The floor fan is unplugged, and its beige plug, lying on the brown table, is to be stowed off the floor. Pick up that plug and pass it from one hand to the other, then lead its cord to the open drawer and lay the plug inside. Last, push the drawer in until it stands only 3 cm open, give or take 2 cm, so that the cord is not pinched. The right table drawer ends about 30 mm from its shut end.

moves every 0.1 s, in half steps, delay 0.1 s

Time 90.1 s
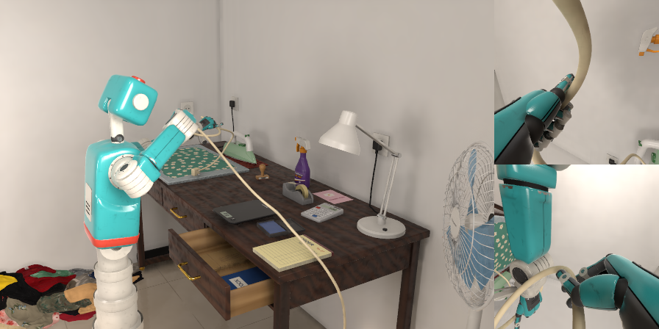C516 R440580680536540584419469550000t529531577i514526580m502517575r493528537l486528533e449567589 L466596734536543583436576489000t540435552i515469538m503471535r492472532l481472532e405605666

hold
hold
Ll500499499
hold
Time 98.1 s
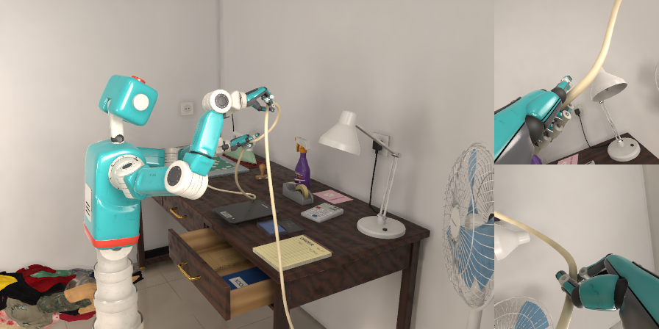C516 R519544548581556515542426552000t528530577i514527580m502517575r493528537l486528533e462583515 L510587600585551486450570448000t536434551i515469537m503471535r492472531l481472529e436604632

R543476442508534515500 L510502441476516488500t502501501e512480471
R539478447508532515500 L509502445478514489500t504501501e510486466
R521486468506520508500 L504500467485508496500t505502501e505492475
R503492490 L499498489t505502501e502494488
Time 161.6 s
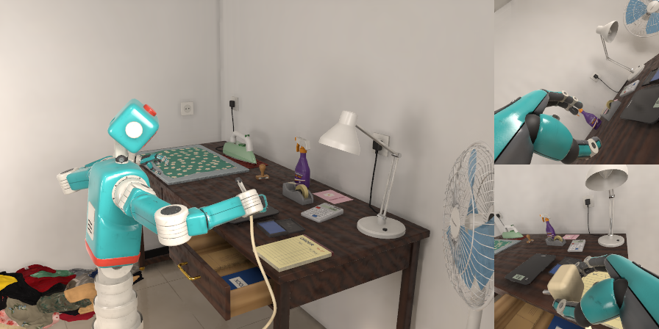C516 R503618566456547577587500550031t510510582i515551583m504551583r494528537l486527534e455609507 L419626679574567506433574494037t510492582i515446583m504446583r494473544l486474539e342627645

hold
hold
L498500500
hold
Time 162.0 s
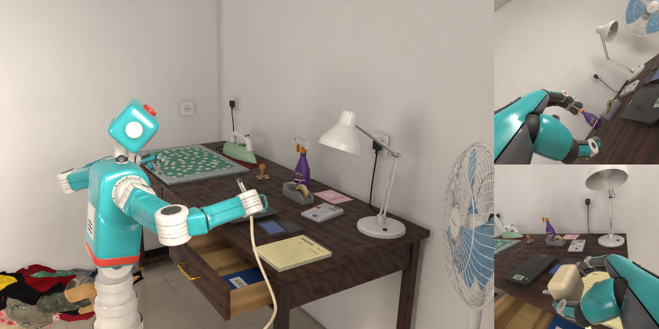C516 R503618566456547577587500550031t510510582i515551583m504551583r494528537l486527534e455609507 L419626679574567506433574494037t510492582i515446583m504446583r494473544l486474539e342627645

hold
Rt502526492m499487495
hold
hold
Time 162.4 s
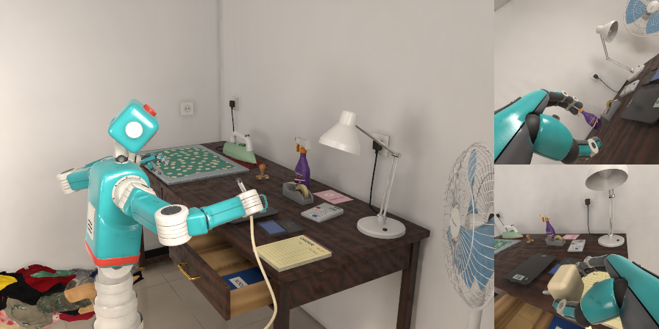C516 R503618566456547577587500550031t510510582i515551583m504551583r494528537l486527534e455609507 L419626679574567506433574494037t510492582i515446583m504446583r494473544l486474539e342627645

hold
R487510514498500500500
R475524532495500497500
R463536547493500496500
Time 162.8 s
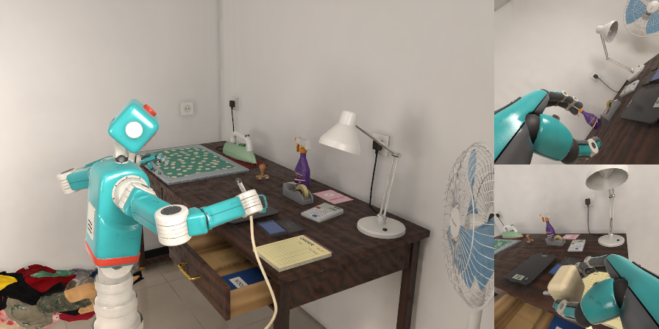C516 R502619567456547577587500550031t509510582i515551583m503551583r494528537l486527534e455609506 L419626679574567506433574494037t510492582i515446583m504446583r494473544l486474539e342627645

R455546558491500496500
R452550563491500496500
R452550563489500496500
R452550563487498493500
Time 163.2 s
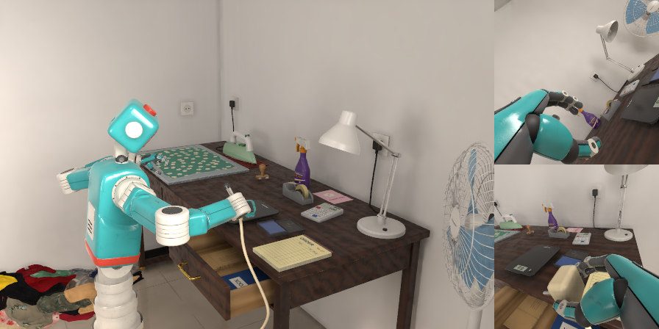C516 R494629579458553573587500549031t509510582i515550583m503551583r494528537l486527534e455610507 L419626679574567506433574494037t510492582i515446583m504446583r494473544l486474539e342627645

R454548564486498491500
R453548566480500488500
R455546568476500487500
R457544569475500484500
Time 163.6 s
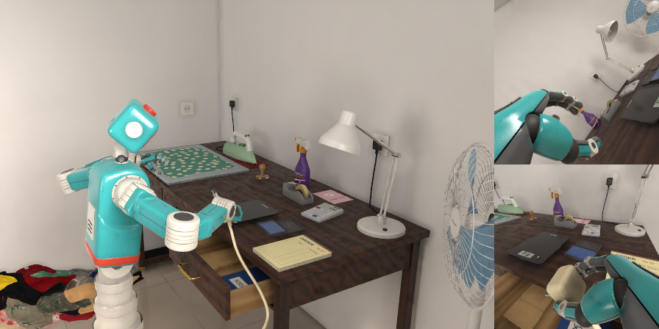C516 R484640593461564566586501550031t508510582i515550583m503551582r494528537l486527534e461616512 L419626679574567506433574494037t510492582i515446583m504446583r494473544l486474539e342627645

R459544569475502484500
R457544569475502484500
R457546569473500484500e532548599
R457546569468500485500
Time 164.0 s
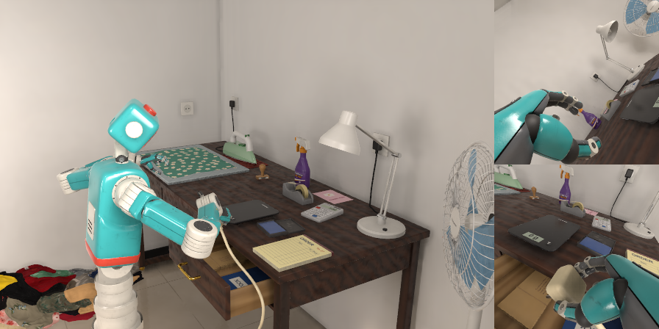C516 R475651608469579553587501550031t508510582i515550583m503551582r494528537l486527534e469628527 L419626679574567506433574494037t510492582i515446583m504446583r494473544l486474539e342627645

R458546571466500487500
R458546571466500489500t505527491m500488496
R459548567466498489500
R466560556466498489500
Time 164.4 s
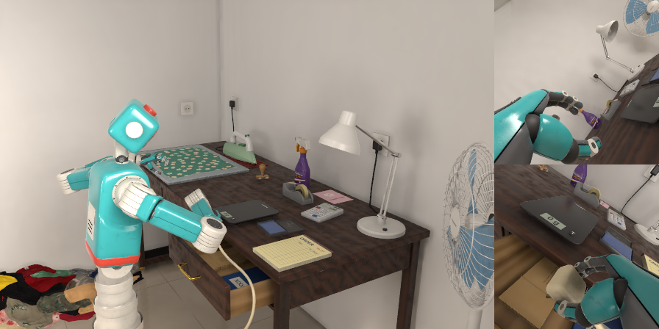C516 R467661623477592532587504549031t508510582i515550583m503551582r494528537l486527534e473636551 L419626679574567506433574494037t510492582i515446583m504446583r494473544l486474539e342628645

R474572544465498491500
R484580527471498494500e471514559
R493584515478496497500e473514539
R499576506486498499500
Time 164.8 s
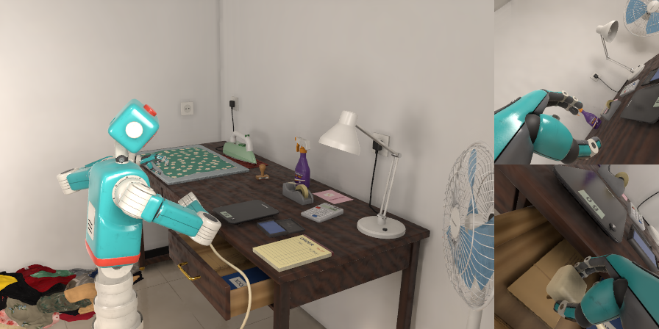C516 R461677632484598508587511549031t508510582i515550583m503551582r494528537l486527534e467640569 L419626679574567506433574494037t510492582i515446583m504446583r494473544l486474539e342628645

R500562502492498500500
R500544502496500501500
R498530502
R498516500t507527491m501488497
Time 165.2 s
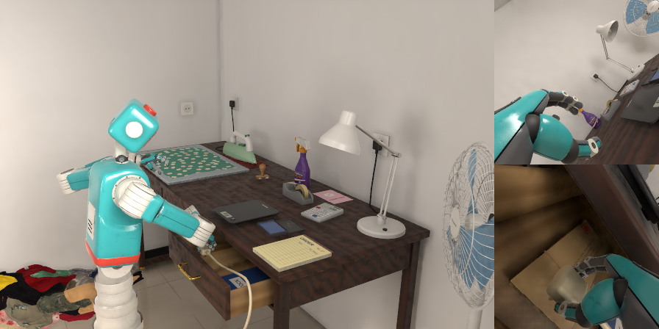C516 R462691633485599499586514549030t507510582i515550583m503551582r494528537l486527534e462643573 L419626679574567506433574494037t510492582i515446583m504446583r494473544l486474539e342627645

R498504500502498500500
hold
hold
hold
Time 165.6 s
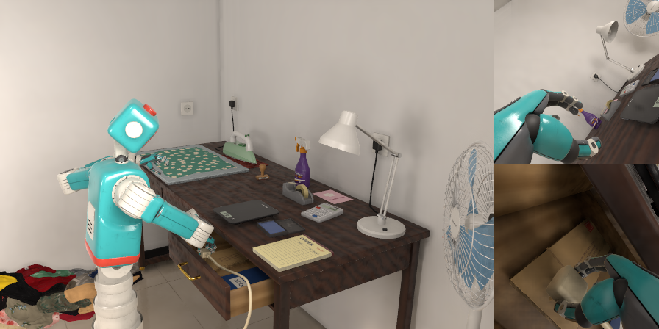C516 R462693633485599499586514549031t508510582i515550583m504551582r494528537l486527534e462644573 L419626679574567506433574494037t510492582i515446583m504446583r494473544l486474539e342627645

hold
hold
hold
hold
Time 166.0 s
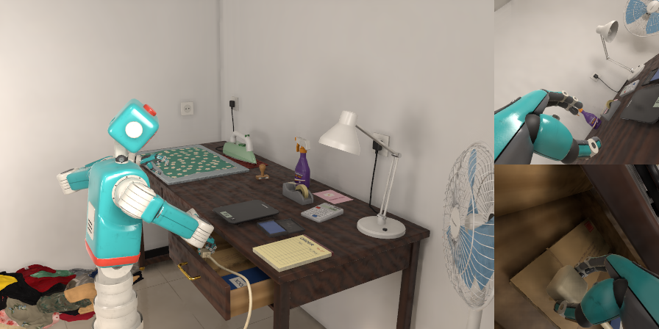C516 R462693633485599499586514549031t508510582i515550583m504551582r494528537l486527534e462644573 L419626679574567506433574494037t510492582i515446583m504446583r494473544l486474539e342627645

R496502501t504514497i500494499m500494499
R496504501t500501500i500499500m500499500
Rt500498500i500502500m500502500
Rt502497500i500505500m500505500
Rt503491499i500511500m500510500r500500501l500500501
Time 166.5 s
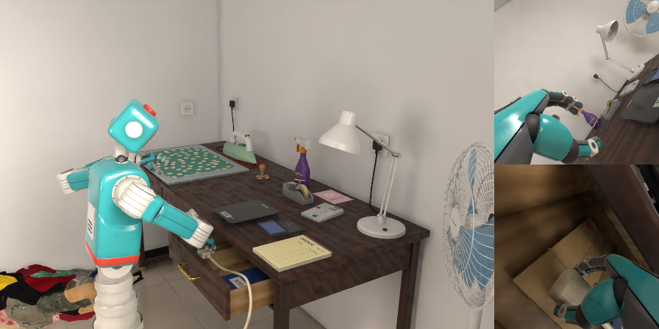C516 R461693634485599499586514549034t506507582i515551583m504552582r494528537l486527534e461644573 L419626679574567506433574494037t510492582i515446583m504446583r494473544l486474539e342627645

R501494496t503492500i500509500m500510500r500499503l500499502
R501478496t502496500i501504500m500504500
R499456496504500501500t501501500r499499506l500499503
R495428495508500502500t500502500r499499504l500500503
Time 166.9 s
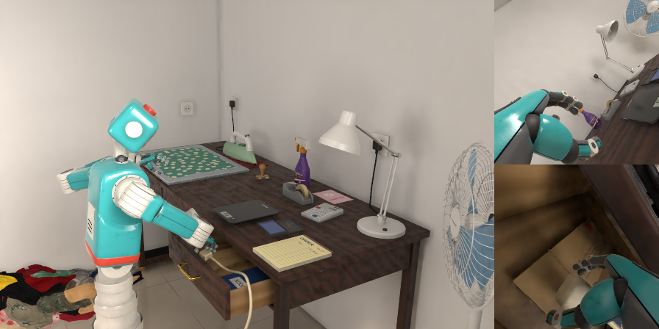C516 R462692634485599499586514549052t510499582i515561583m504562582r494527540l486526536e462644573 L419626679574567506433574494037t510492582i515446583m504446583r494473544l486474539e342627645

R496408491510502502500r500500503e529468490
R499400485510502500500e531462488
R503404474511500498500l500500501
R515426448512500501500t500501500
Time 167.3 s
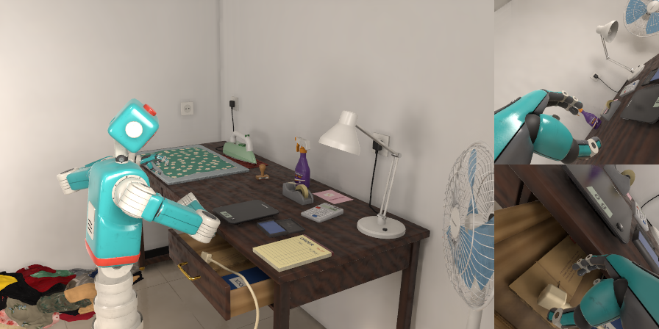C516 R461674632484599506586511549049t510501582i516560583m504560582r494527544l486526539e468638570 L419626679574567506433574494037t510492582i515446583m504446583r494473544l486474539e342627645

R529450422514500503500
R536464407516500503500
R537470403515500505500
R537474403515502505500
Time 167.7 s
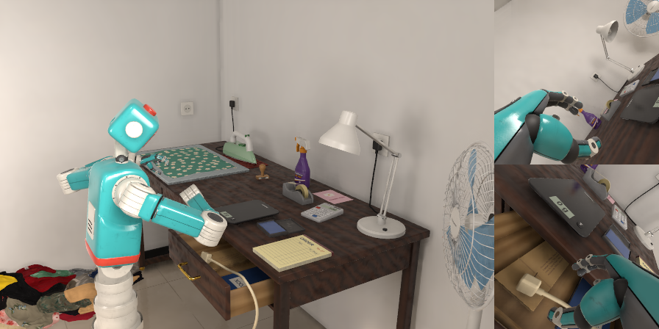C516 R466661618483597516586507550048t510502582i516560583m504560582r494527544l486526539e473634553 L419626679574567506433574494037t510492582i515446583m504446583r494473544l486474539e342627645

R536474405516502503500e483458376
R536474405514500503500
R537474403513500505500
R537476402515500505500
